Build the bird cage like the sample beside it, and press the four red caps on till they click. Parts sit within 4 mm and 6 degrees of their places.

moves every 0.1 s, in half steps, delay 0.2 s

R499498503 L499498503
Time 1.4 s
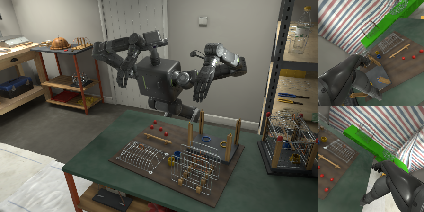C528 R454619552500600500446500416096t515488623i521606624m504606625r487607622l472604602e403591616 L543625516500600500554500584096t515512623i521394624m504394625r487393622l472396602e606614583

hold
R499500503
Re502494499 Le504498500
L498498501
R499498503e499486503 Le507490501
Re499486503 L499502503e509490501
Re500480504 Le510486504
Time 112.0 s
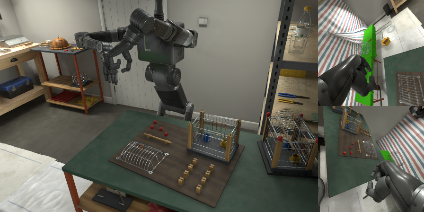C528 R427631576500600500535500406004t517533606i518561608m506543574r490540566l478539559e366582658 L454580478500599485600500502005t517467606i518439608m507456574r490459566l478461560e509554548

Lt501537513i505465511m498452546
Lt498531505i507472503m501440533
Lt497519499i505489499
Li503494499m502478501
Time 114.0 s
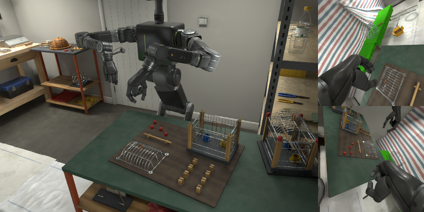C528 R427631576500600500535499406004t517533606i518561608m506543574r490540566l478539559e366582658 L470617491502600492589502545024t515473625i524435626m506434625r490459566l478461560e555588540

L543604541505464502500t500499500i500500499m500501500r500501500l501500500
L543604541505464502500t500498500
L543606541506464504500i500499500r500500501e541530526
L539604536506464504500
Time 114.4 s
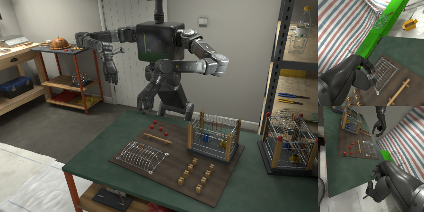C528 R427631576500600500535499406004t517533606i518561608m506543574r490540566l478539559e366582658 L477635498502600495577502564019t515471624i524437625m506437625r490460566l479461559e568597544

L535606533503468503500i500500501
L529604527503476501500
L519594520503484501500
L510578513503490501500
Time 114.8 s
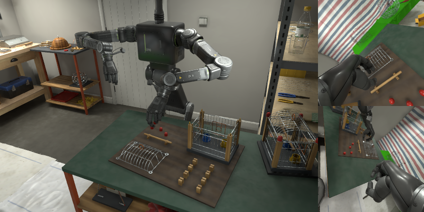C528 R427631576500600500535500406004t517533606i518561608m506543574r490540566l478539559e366582658 L486658505500600499558501581020t515471625i524436625m506436625r490460566l479461560e575603549

L503554507
L502532504
L501512502
hold
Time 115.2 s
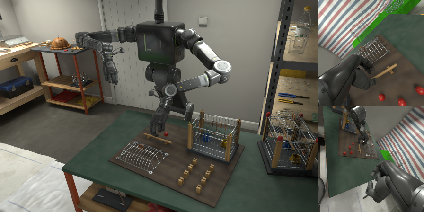C528 R427631576500600500535500406004t517533606i518561608m506543574r490540566l478539559e366582658 L488673507500600500553500585020t515471625i524436626m506436625r490460566l479461560e575610552

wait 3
L501496502
L502494504
L504492505
hold
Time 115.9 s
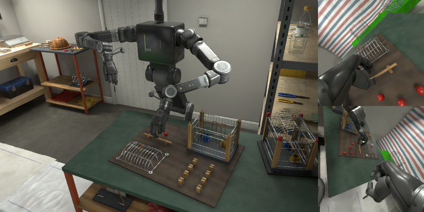C528 R427631576500600500535500406004t517533606i518561608m506543574r490540566l478539559e366582658 L488674507500600500553500585020t515471625i524436626m506436625r490460566l479461560e575610552

hold
hold
L496506502497500499500
L494512500
L494520502
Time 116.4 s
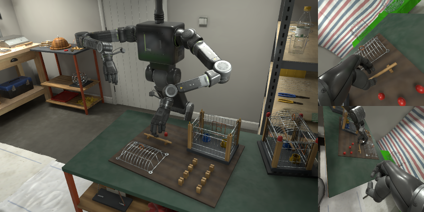C528 R427631576500600500535500406004t517533606i518561608m506543574r490540566l478539559e366582658 L488673508500600500553500585020t515471625i524436626m506436625r490460566l479461560e576610553

L496520502
L499522503
L501520502e495502498
L501516502
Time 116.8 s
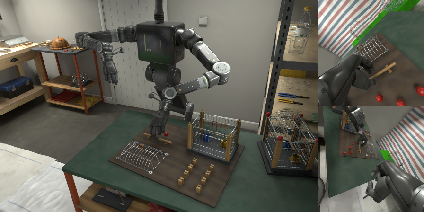C528 R427631576500600500535500406004t517533606i518561608m506543574r490540566l478539559e366582658 L488676507500600499553500585020t515471625i524436626m506436625r490460566l479461560e574612553

L501508502
L499502503
hold
hold
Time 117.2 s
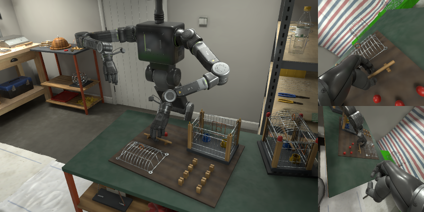C528 R427631576500600500535500406004t517533606i518561608m506543574r490540566l478539559e366582658 L488680507500600499553500585020t515471625i524436626m506436625r490460566l479461560e574612553

hold
Lt500495500i500506500m500505500
hold
Lt500495500i500507500m500505500
Lt499495500i500507500m500505500
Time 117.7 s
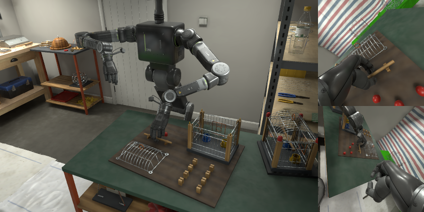C528 R427631576500600500535500406004t517533606i518561608m506543574r490540566l478539559e366582658 L487680507500600499553500585015t516468625i524438626m506438625r490460566l479461560e574612553

Lt499495500i500507500m500505500
Lt499500500i500502499m500505500
L501498502t500496498i499504498m500501499r500500499
Lt501490497i498506498m500502498r500500498l500499498
